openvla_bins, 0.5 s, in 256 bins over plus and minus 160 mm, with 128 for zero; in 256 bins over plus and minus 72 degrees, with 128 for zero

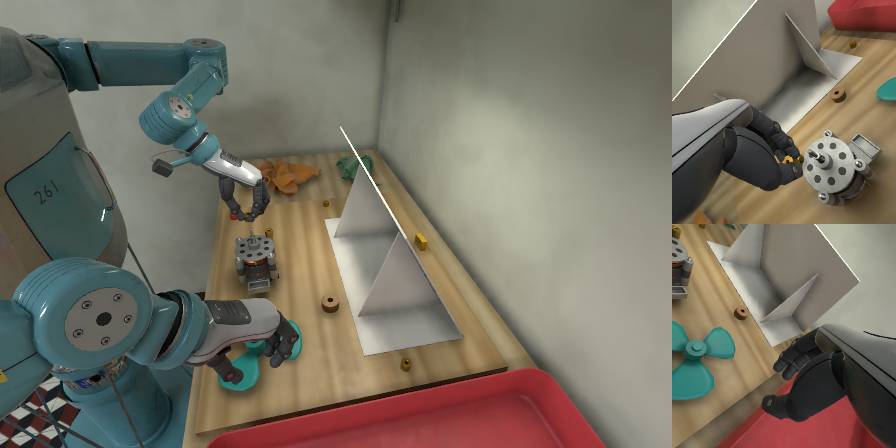R -101 174 403, 0 80 60, 82 -34 46, 32, tips 15 23 124, 24 70 125, 6 70 126. L -179 -20 662, 0 81 59, -99 7 -10, 7, tips 16 -33 124, 24 -52 125, 6 -58 126. Base. Camera 547, 1 -80 -60

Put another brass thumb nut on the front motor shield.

128 128 128 128 128 128 84 128 128 128 128 128 128 128 128 128 113 168 104 128 127 127 0 128 128 128 128 128 128 128 129 128 128 128 128
